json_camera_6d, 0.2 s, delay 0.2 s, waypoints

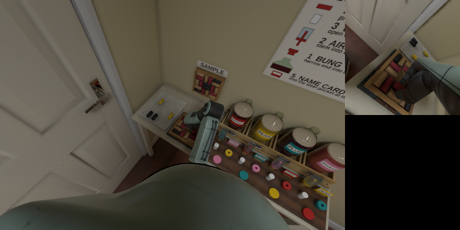R 129 83 863, 29 54 79, -81 -30 51, 8, tips 19 36 149, 21 73 150, 8 54 75, -13 52 68. Base. Head 21 55. Camera 802, 0 -57 -82
{"arm": {"position": [0.129, 0.083, 0.863], "rotation": [-0.514, 0.782, -0.352, -0.808, -0.303, 0.505], "gripper": 0.008, "thumb": [0.019, 0.036, 0.149], "index": [0.021, 0.073, 0.150], "middle": [0.008, 0.054, 0.075], "ring": [-0.013, 0.052, 0.068]}, "base": [0.000, 0.000, 0.000], "head": [0.372, 0.959]}

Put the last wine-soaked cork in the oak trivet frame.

{"arm": {"position": [0.129, 0.083, 0.865], "rotation": [-0.514, 0.783, -0.351, -0.808, -0.304, 0.505], "gripper": 0.006, "thumb": [0.019, 0.036, 0.149], "index": [0.021, 0.073, 0.150], "middle": [0.008, 0.054, 0.075], "ring": [-0.013, 0.051, 0.068]}, "base": [0.000, 0.000, 0.000], "head": [0.372, 0.959]}
